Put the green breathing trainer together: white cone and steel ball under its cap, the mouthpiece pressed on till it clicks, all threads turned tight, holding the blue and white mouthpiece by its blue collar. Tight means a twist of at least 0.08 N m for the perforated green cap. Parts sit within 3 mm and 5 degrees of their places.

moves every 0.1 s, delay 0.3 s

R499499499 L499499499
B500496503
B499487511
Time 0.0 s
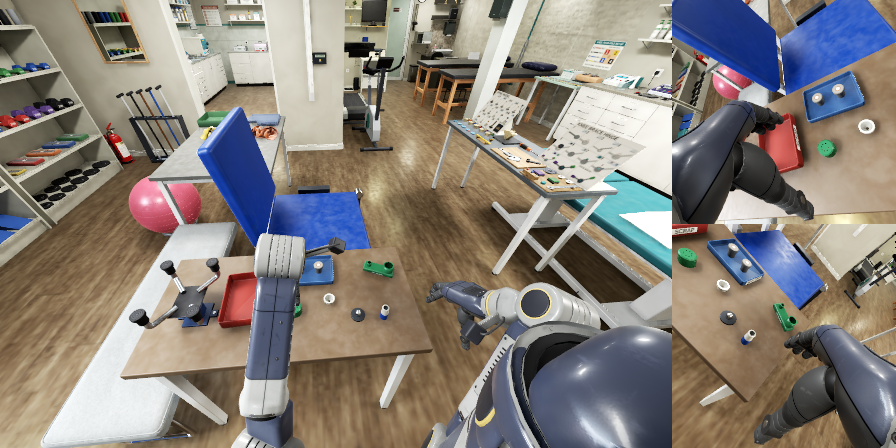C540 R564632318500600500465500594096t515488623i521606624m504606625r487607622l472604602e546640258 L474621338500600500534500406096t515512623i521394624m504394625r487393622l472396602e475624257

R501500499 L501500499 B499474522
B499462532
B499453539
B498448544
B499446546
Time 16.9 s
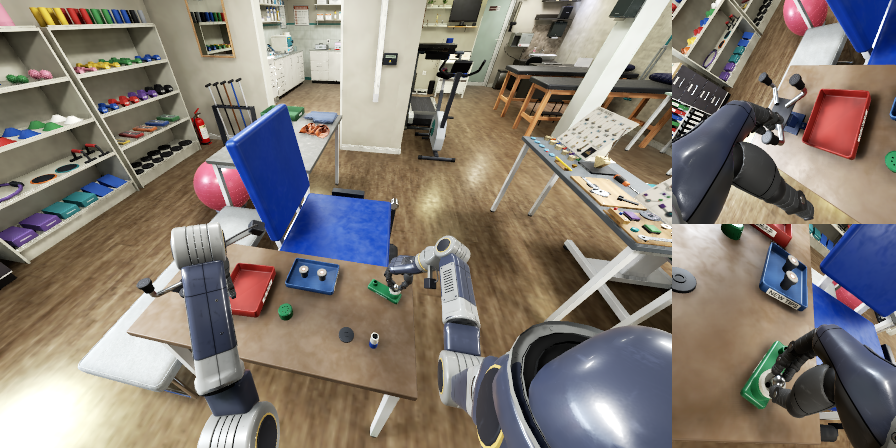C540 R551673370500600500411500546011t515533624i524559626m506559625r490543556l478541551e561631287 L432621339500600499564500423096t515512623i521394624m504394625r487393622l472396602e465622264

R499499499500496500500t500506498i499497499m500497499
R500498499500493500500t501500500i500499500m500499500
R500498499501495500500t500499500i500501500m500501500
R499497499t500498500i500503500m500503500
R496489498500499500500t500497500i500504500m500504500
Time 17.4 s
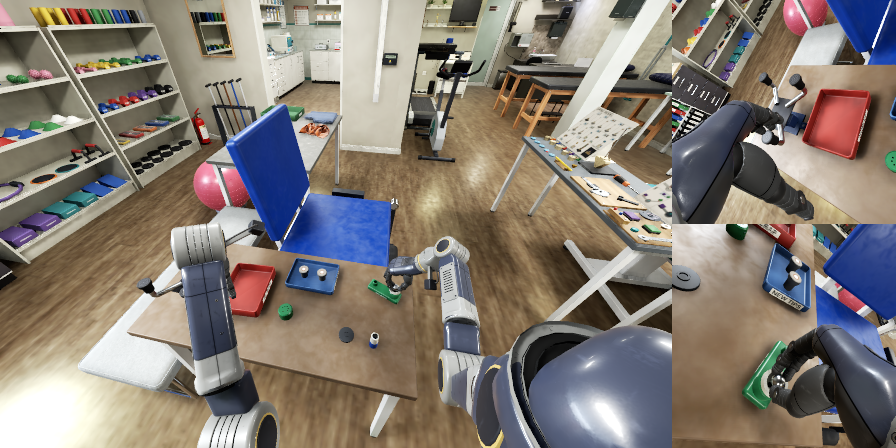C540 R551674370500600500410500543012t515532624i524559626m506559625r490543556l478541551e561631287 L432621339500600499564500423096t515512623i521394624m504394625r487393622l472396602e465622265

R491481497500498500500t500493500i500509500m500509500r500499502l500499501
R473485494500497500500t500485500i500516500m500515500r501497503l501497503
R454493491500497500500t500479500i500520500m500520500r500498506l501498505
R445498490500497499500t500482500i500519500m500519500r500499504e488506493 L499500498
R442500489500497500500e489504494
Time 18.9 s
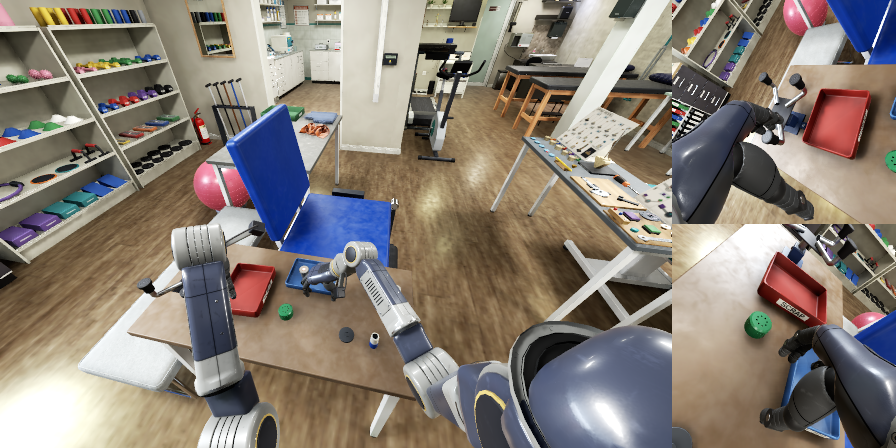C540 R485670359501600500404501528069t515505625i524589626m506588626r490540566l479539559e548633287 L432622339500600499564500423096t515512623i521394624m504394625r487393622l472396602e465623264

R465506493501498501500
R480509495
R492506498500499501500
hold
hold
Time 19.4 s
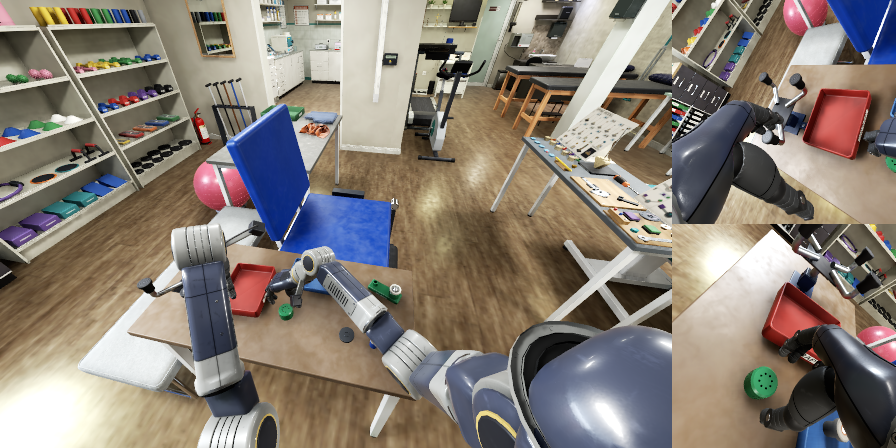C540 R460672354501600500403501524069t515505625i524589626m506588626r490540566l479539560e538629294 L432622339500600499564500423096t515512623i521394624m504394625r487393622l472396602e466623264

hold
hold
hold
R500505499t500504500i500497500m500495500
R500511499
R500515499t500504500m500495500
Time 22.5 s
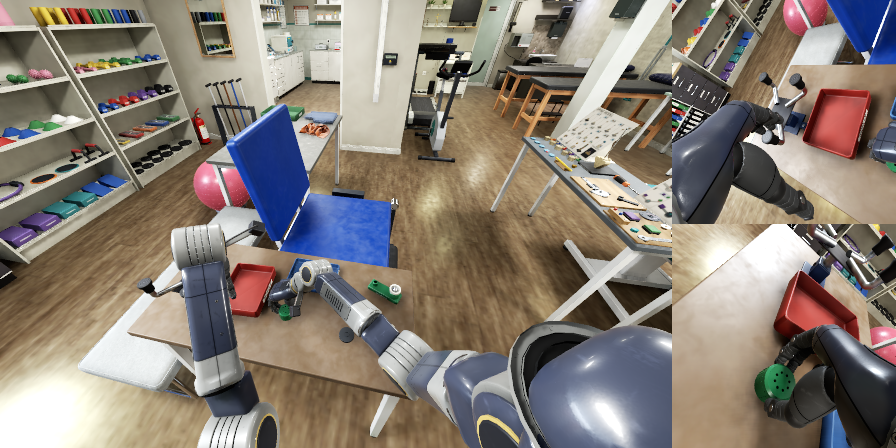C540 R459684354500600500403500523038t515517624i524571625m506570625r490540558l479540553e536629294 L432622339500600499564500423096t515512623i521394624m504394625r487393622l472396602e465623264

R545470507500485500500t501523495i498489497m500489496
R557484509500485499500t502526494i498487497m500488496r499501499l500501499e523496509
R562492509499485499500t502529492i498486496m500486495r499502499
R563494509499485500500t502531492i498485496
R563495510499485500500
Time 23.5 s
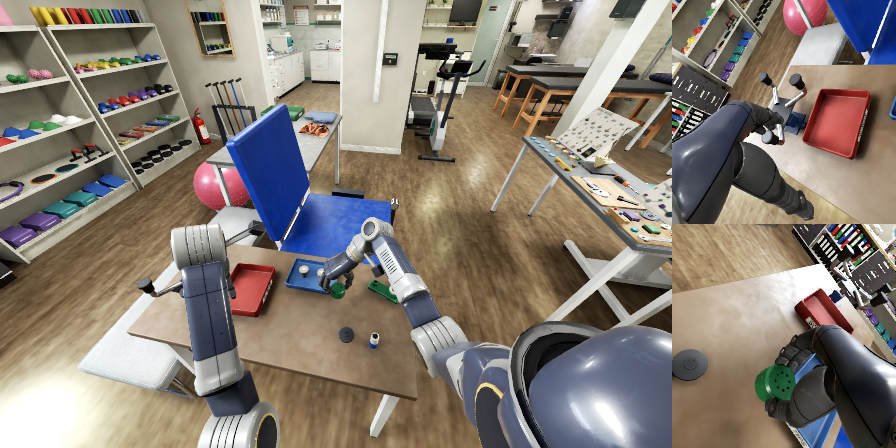C540 R505664362500600501403500476038t514518624i523571625m506570625r490543556l478542551e554625300 L432621339500600499564500423096t515512623i521394624m504394625r487393622l472396602e465623264

R559496508500486499500
R554498508500486499500
R540502505500488499500
R524506502500490499500
R510504500500494499500t502527493i499486496m500487495
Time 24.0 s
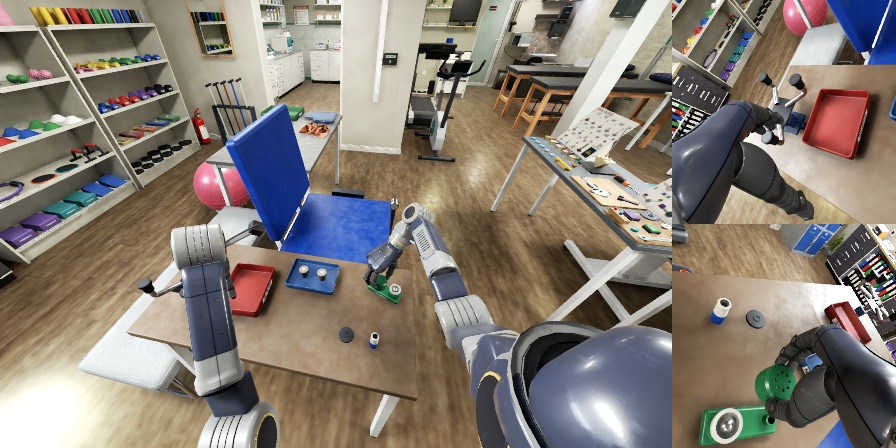C540 R539662367499600500413500451038t514518624i523571625m506570625r490543556l478542551e565615309 L432621339500600499564500423096t515512623i521394624m504394625r487393622l472396602e465623264

Rt502521495i499489497m500490496
R499499499m500490497
hold
Ri498490498
R499500498
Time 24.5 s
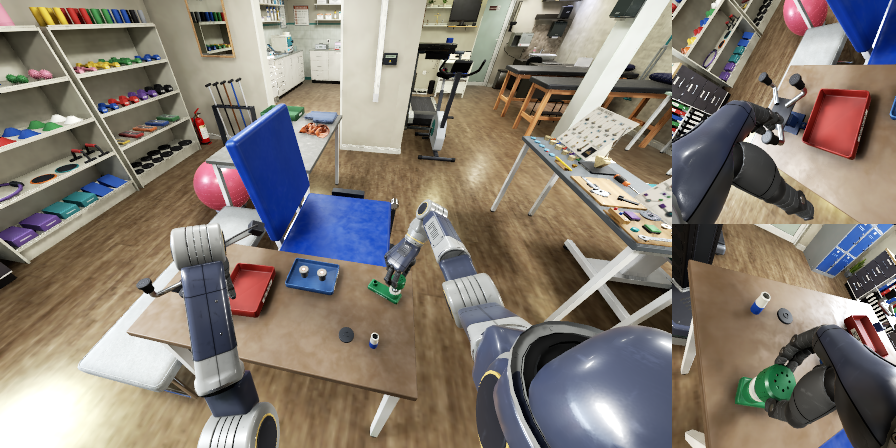C541 R551664369500600500421500438038t514517624i524570625m506570625r490543556l478542551e567607314 L432621339500600499564500423096t515512623i521394624m504394625r487393622l472396602e465623264

R498508498
R497516498
R498518498
R499515498
R499511498
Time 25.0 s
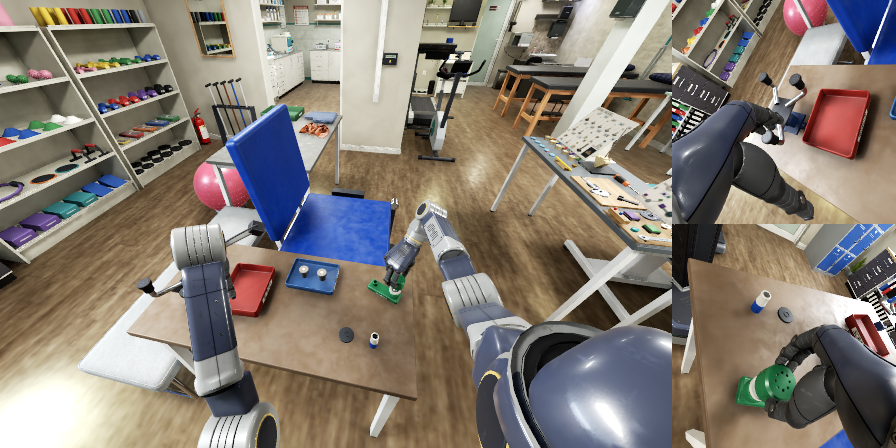C540 R551665370500600500421500438038t515517624i523571625m506570625r490543556l478542551e567607314 L432621339500600499564500423096t515512623i521394624m504394625r487393622l472396602e465623264

R499507498
R499503498
R499502498t501523495i499488497m500489496
Rt502526494i499487497m500488496
Rt502529492i499486496m500487495
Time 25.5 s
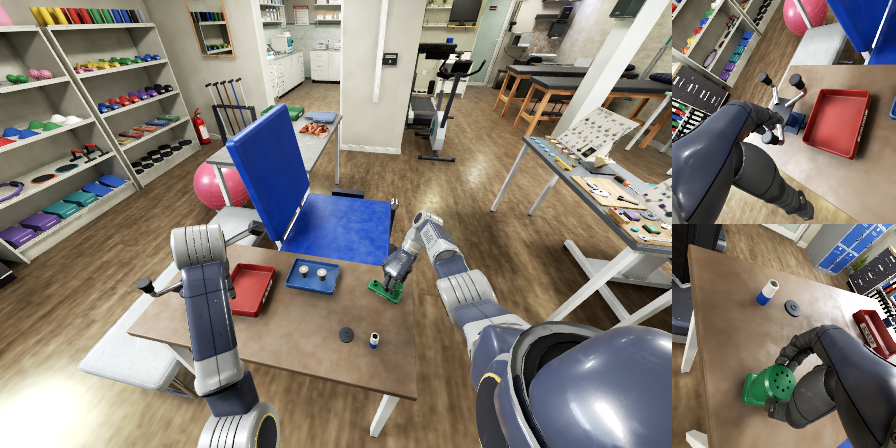C540 R551673370500600500421500438038t515517624i523571625m506570625r490543556l478542551e565606316 L432621339500600499564500423096t515512623i521394624m504394625r487393622l472396602e465623264

R500502498500502500500t502531492i498485496m500486495
R499502498500513500500
R499503498500525500500
R500503499500536500500
R500503499500543500500
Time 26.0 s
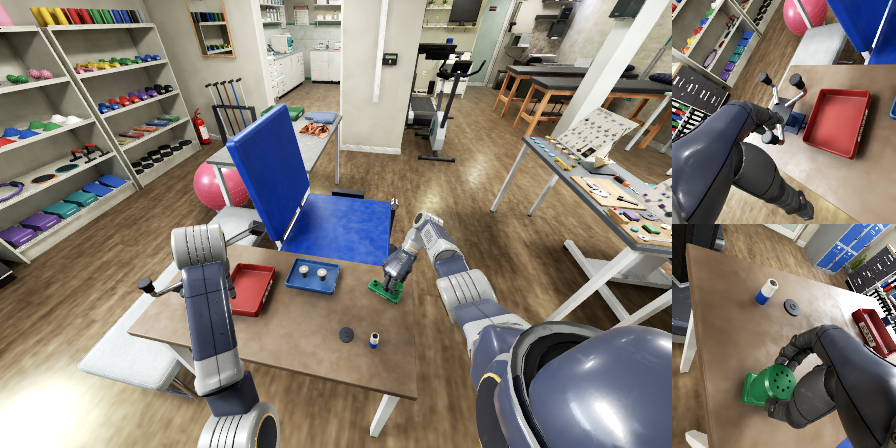C540 R551673370500600500419500441038t515518624i524570625m507570625r490543556l478542551e565606316 L432621339500600499564500423096t515512623i521394624m504394625r487393622l472396602e465623264

R500503499500546500500
R500503499500546500500
R500504499500546500500
R500504499500547500500
R501504499500547500500
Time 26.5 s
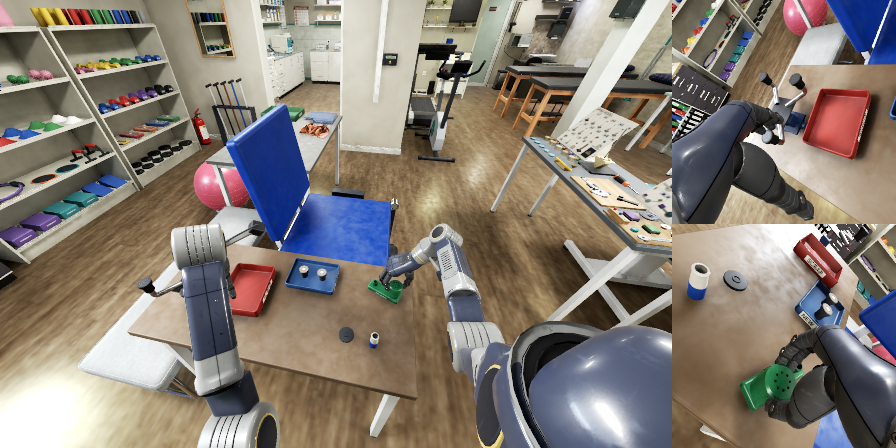C540 R551673371500600500401500510038t514517624i524570625m507570624r490543556l478542551e568623299 L432621339500600499564500423096t515512623i521394624m504394625r487393622l472396602e465622265

R501504499500546500500
R501504498500546500500
R501504498499546500500
R501504498499546500500
R501505497500546500500
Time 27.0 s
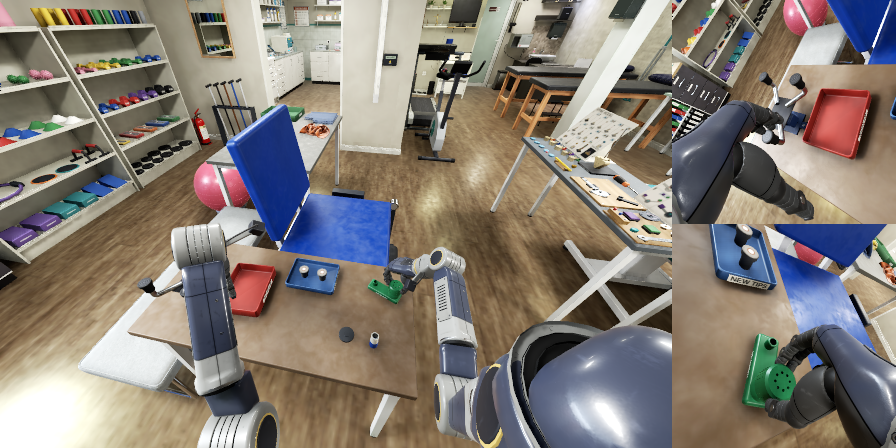C540 R551673371500600500444500583038t514517624i524570625m507570624r490543556l478542551e558635278 L432621340500600499564500423096t515512623i521394624m504394625r487393622l472396602e465622265

R501505497500546500500
R501505497499546500500
R501505497499547500500
R501505497499547500500
R501505496499546499500t504531492
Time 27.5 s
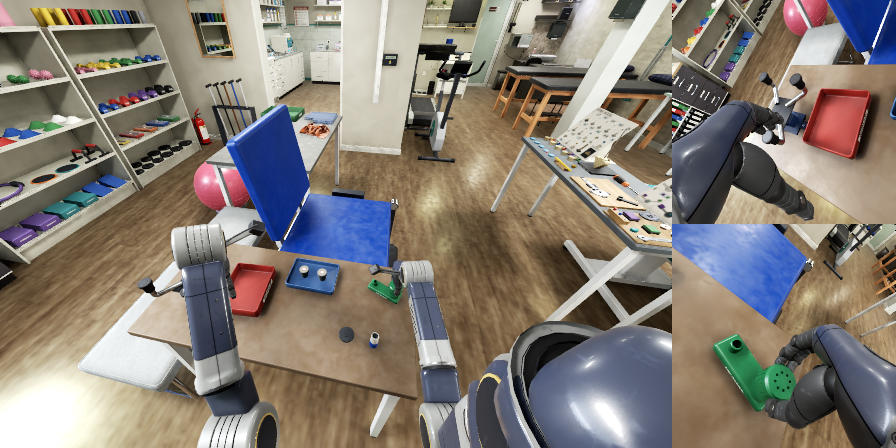C540 R552674371500600500526500596038t514517624i524570625m507570624r490543556l478542551e550639269 L432621340500600500564500423096t515512623i521394624m504394625r487393622l472396602e465622265

R501505496499546499500
R501505497500547500500
R500505497500547500500
R500505497499547500500
R500505497499547501500
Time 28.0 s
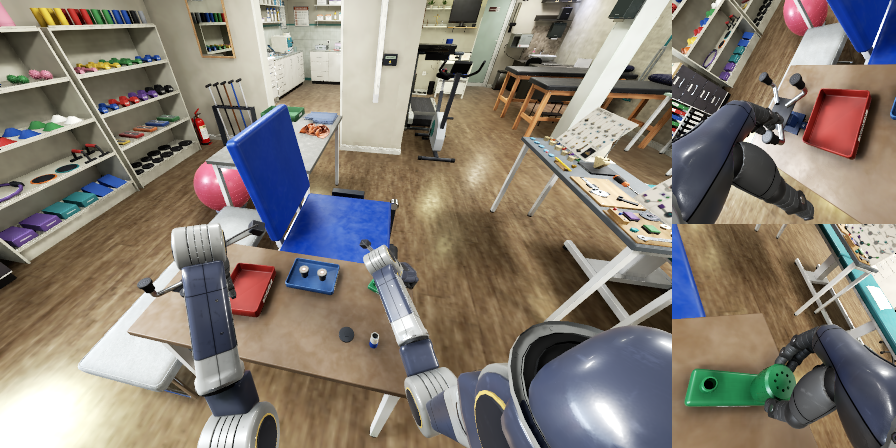C540 R552674371500600501591500542038t515517624i524570625m507569624r490543556l478542551e547636281 L432621340500600500564500423096t515512623i521394624m504394625r487393622l472396602e465623265

R500505497499546501500
R500504497499545500500
R499504497499540500500
R499504497500532500500
R499504497500518501500
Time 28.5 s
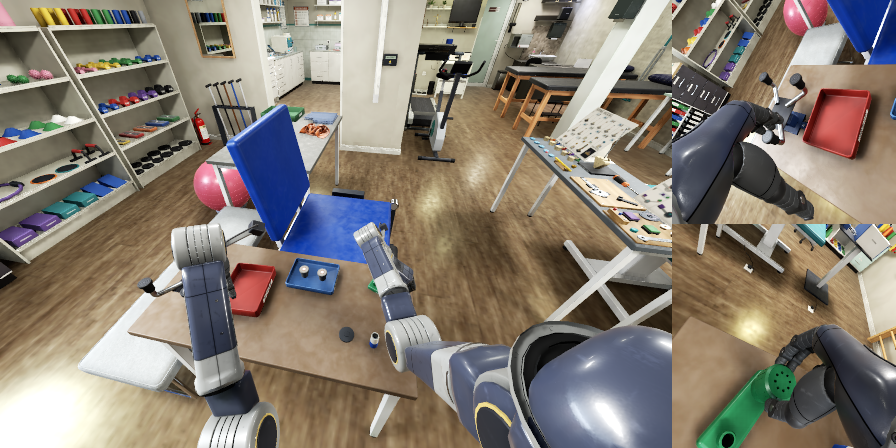C540 R552674370500600501591500458038t515517624i523570625m507569624r490543556l478542551e539624302 L432621340500600500564500423096t515512623i521394624m504394625r487393622l472396602e465623265

hold
hold
R500504498500501500500
hold
hold
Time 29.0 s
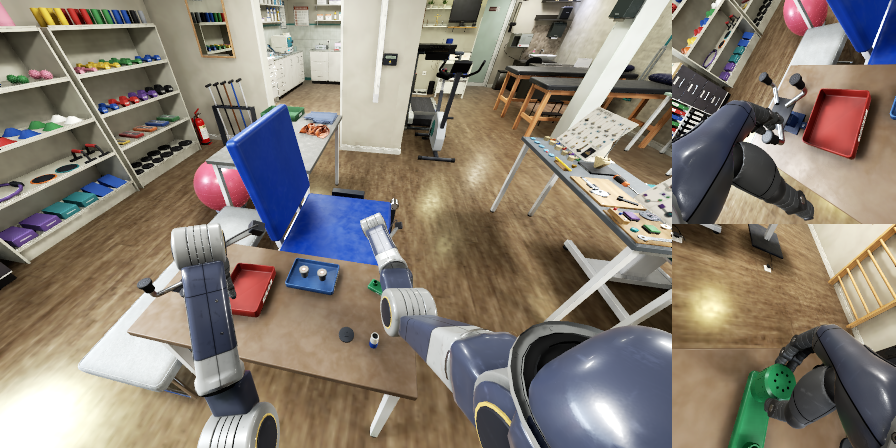C540 R552674370500600501568500427038t515517624i524570625m507569624r490543556l478542551e536614313 L432621339500600500564500423096t515512623i521394624m504394625r487393622l472396602e465623265

R500500499t502524494i499489497m499490497
R500500498t501508499i500496499m500497499
Rt500499500i500501500m500501500
R500500497500499500500t500498500i500502500m500502500
R500500497500492500500t500497500i499503500m500503500
R500500498500482500500t500496500i500504500m500504500
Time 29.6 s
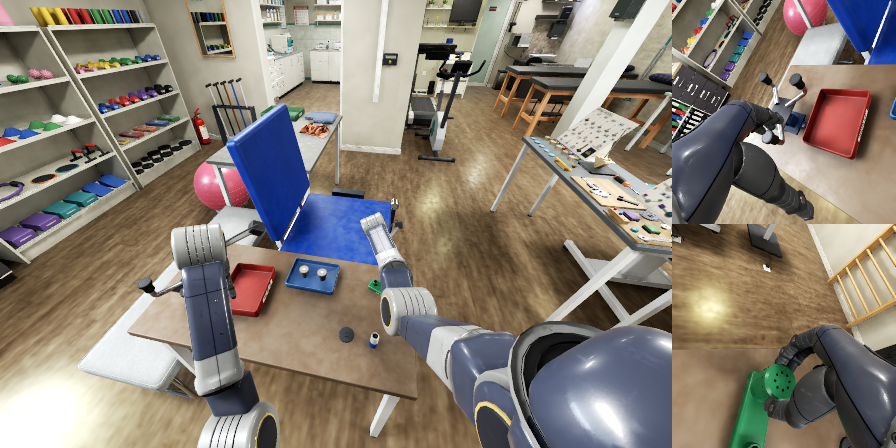C540 R552674370500600500568500427039t515517624i524571625m506570625r490543556l478542551e536614312 L432621339500600499564500423096t515512623i521394624m504394625r487393622l472396602e465622264

R500499499500467500500t500496500i500507500m500507500r500498504l500499504
R499499499500453500500t500499500l500499503
R499499498500447500500t500501500m500504501r500498506l501498505
R499499498500446500500l500500503
R499499499500446500500t500501500r500500504l500501503
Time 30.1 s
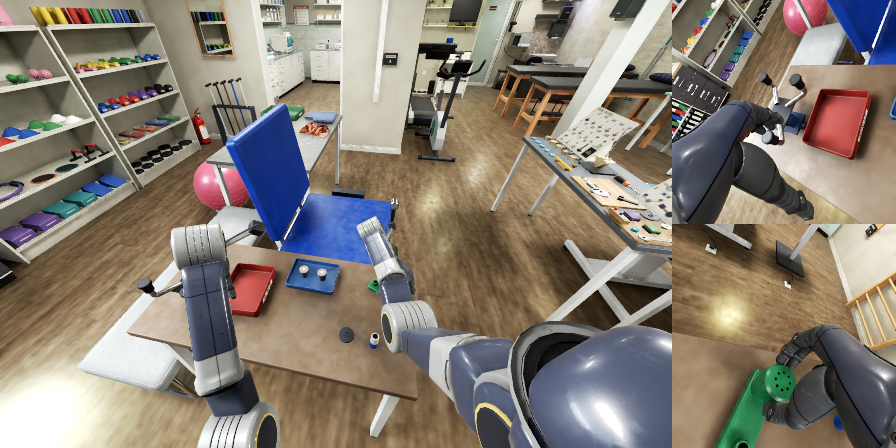C541 R552674369500600500586500449050t515512624i524577625m506576625r490543557l478541552e537621305 L432621339500600499564500423096t515512623i521394624m504394625r487393622l472396602e465622264

R499499499500447500500r500500502l500500502
R499499499501447500500r500500502
R500499499501446500500r500500502
R500499500501448500500l501500501e511506472
R500499500501450500500r500500501e516502483
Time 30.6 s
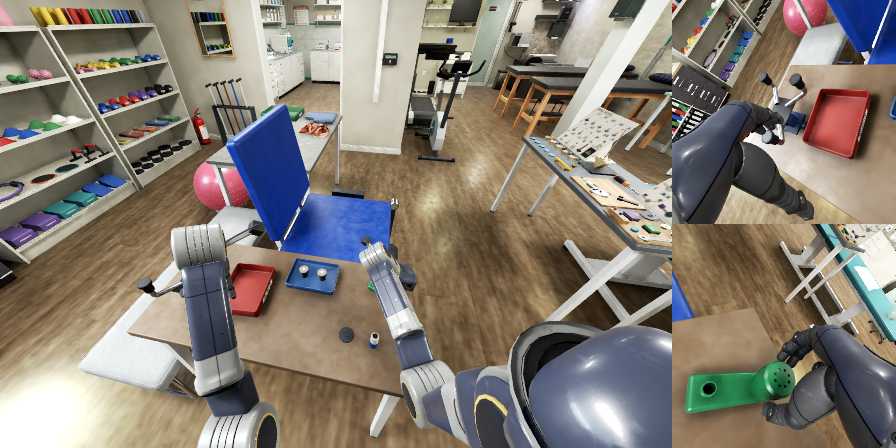C540 R551674369499600499588501547052t515513624i524580625m506580626r490541564l478540557e545636281 L432621339500600499564500423096t515512623i521394624m504394625r487393622l472396602e465622264

R500499500501451500500l501500501e520499493
R501499500501451501500l500499501e526496503
R502500499500451501500e531493513
R502499499500450500500
R501499499499448500500
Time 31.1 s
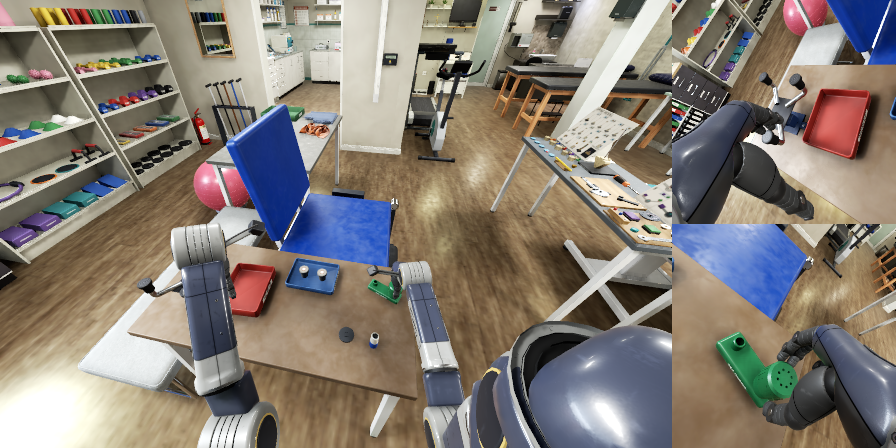C540 R551673370501600500510500600052t515513624i524580625m506580626r490541566l479540559e553638267 L432621339500600499564500423096t515512623i521394624m504394625r487393622l472396602e465622265

R501499499499447501500
R501499499499446501500
R501498499499446501500
R501498500499446501500
R500498499500446501500e506457556
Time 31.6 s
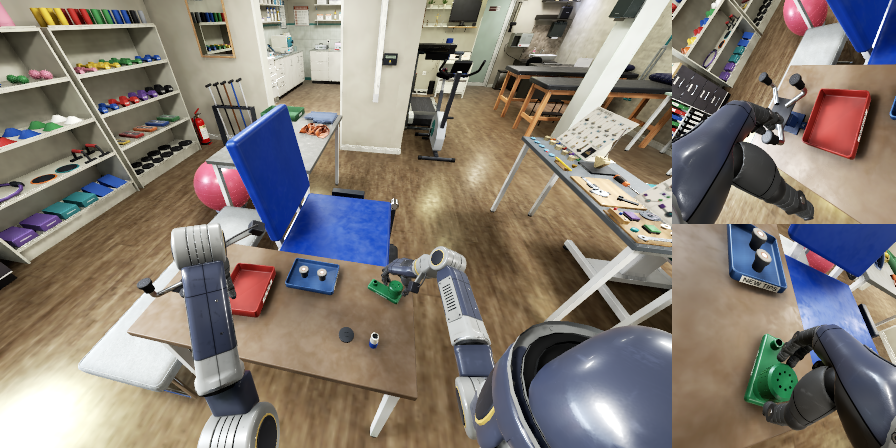C540 R551674370501600500423501564052t515513624i524580625m506580626r490541566l478539560e569632279 L432621339500600499564500423096t515512623i521394624m504394625r487393622l472396602e465623264

R500497499500450501500
R501497499500457500500
R500497499500470500500
R500497499500486500500
R500498498
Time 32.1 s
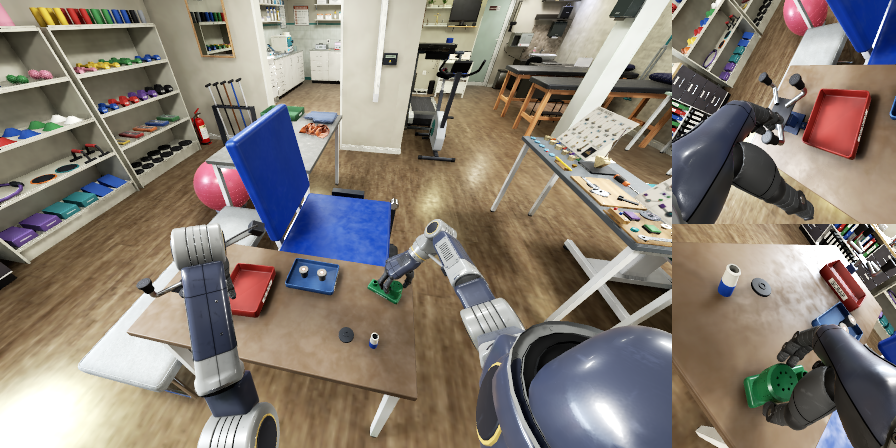C541 R551674369500600500405500469052t515513624i524580625m506580626r490541566l478539560e575612306 L432622339500600499564500423096t515512623i521394624m504394625r487393622l472396602e465623264

hold
hold
hold
hold
R498499498
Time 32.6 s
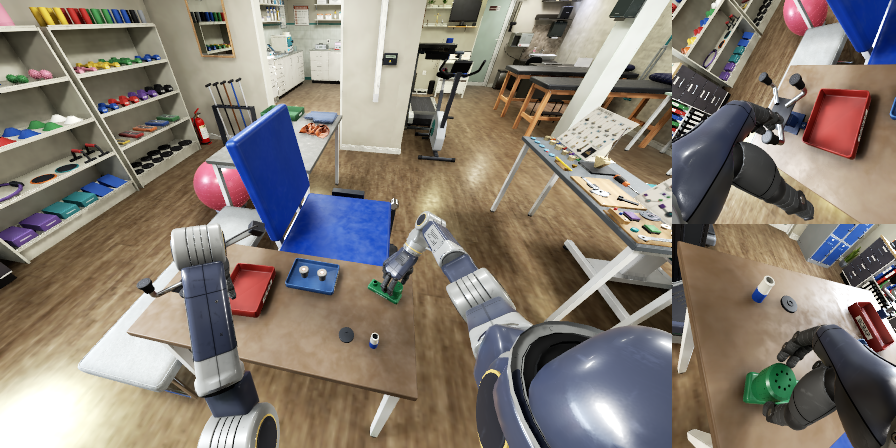C540 R551674370500600500417500444052t515513624i524580625m506580626r490541566l478539560e570605314 L432621339500600499564500423096t515512623i521394624m504394625r487393622l472396602e465623264

hold
R499499497
hold
hold
R500498499500499500500t500505500i500496500m500495500
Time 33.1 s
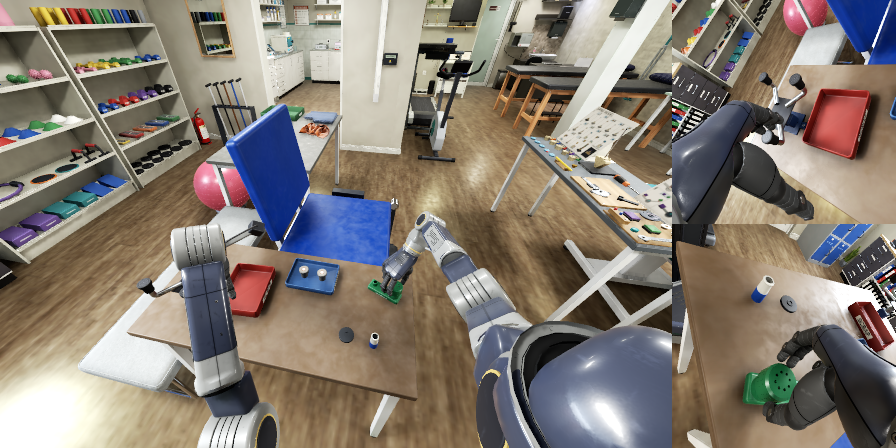C541 R551674370500600500417500444052t515513624i524580625m506580626r490541566l478539560e570606314 L432622339500600499564500423096t515512623i521394624m504394625r487393622l472396602e465623264

R500498499500496500500i500495500
R500497499500493500500t500505500i500495500m500495500
Rt500504500i500496500m500495500
R499498499t500504500i500496500m500494500
R499501498t500499500i500496500m500500499
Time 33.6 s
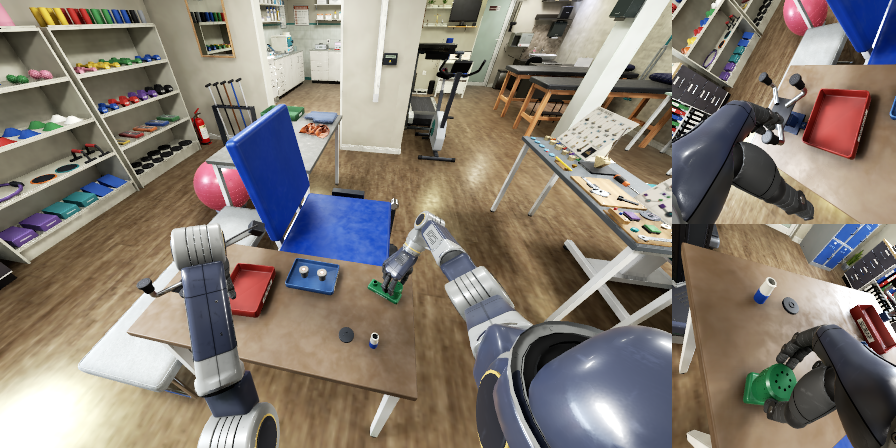C540 R551674370500600500420500441044t515517624i524576625m506576626r490541566l478539560e569605315 L432622339500600499564500423096t515512623i521394624m504394625r487393622l472396602e465623264

R500503498500502500500t500506499i500498500m500497499
R500504498500512500500t501519496i499494498m500491497r500500498l501500498
R499504499501525500500t502529492i498488497m500486495r500500497
R499503498501536500500t502532491i498486497m499484495r500500497l501501497
R500503498500543500500r500500497
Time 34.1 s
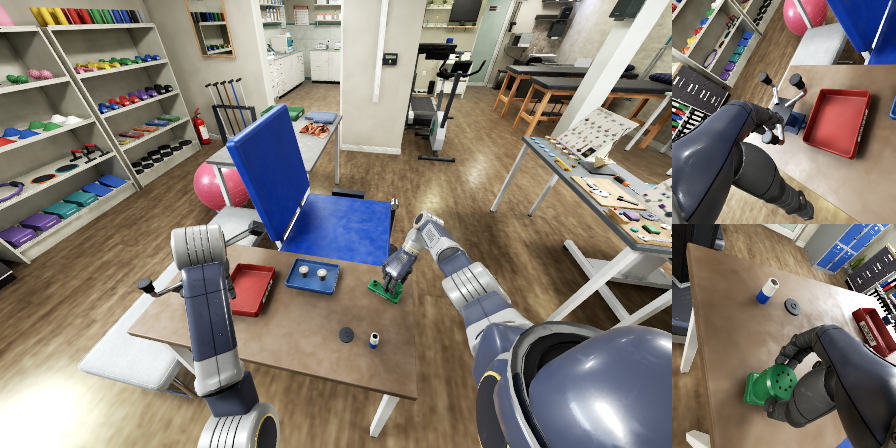C540 R551674370500600500419500441040t515518624i524572625m506573625r490541566l478539559e568603317 L432622339500600499564500423096t515512623i521394624m504394625r487393622l472396602e465623264

R500503499500546500500r500500497l501501498
R499503499500546500500r500500497l500500498
R500504499500546500500r500500497l500500498
R500504499500546500500
R500504499500547500500r500501497l500501498
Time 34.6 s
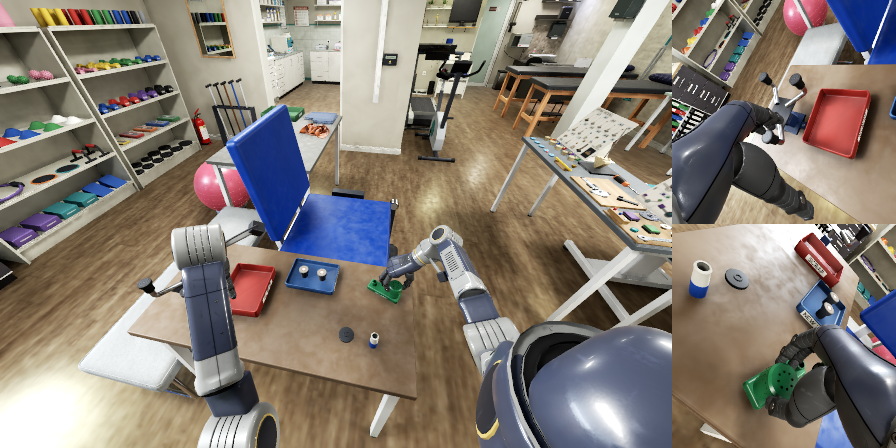C540 R551674370500600500401500510037t515520624i523572625m506573625r490541561l479540555e576620298 L432622340500600499564500423096t515512623i521394624m504394625r487393622l472396602e465623265

R501504499499547500500
R501504498499546499500
R501505498500546499500r500501499l500501498
R501505498500546500500
R501505498499546500500
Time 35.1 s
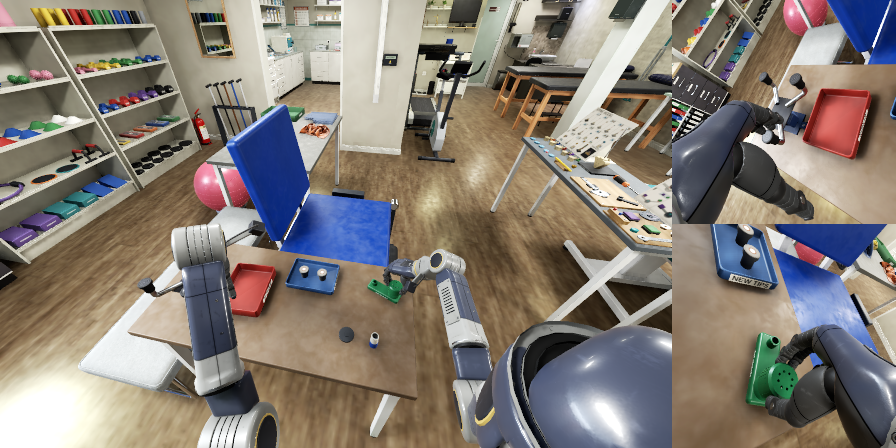C540 R551675371500600500444500583037t515520624i523572625m506573625r490541557l478541552e566634277 L432622340500600499564500423096t515512623i521394624m504394625r487393622l472396602e465623265

R501505497499546500500i499486496r500501499
R501505497499547499500
R501505497499547499500
R501505497499546500500
R501506497499546500500
